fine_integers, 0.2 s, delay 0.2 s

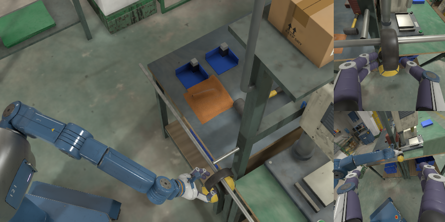R 577 -180 554, 39 81 -43, 76 -55 -35, 126, tips 0 -75 146, 12 74 147, -12 74 147. L 817 178 265, 60 46 -65, 61 -80 -1, 51, tips 0 35 145, 12 -33 147, -12 -33 147. Camera 878 -298 1635, -18 47 -87, 97 25 -7
57734,-18030,55369,-20312,-7771,-9903,12610,0,-7487,14559,1152,7363,14674,-1151,7362,14674,81746,17773,26479,-24924,-8336,-11424,5063,0,3453,14547,1152,-3320,14671,-1152,-3320,14671

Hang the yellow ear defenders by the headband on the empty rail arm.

57709,-18010,55406,-20305,-7777,-9909,12610,0,-7487,14559,1152,7360,14675,-1151,7360,14675,83088,18683,24712,-24492,-8202,-12143,3570,0,2648,14549,1151,-2528,14675,-1151,-2527,14675
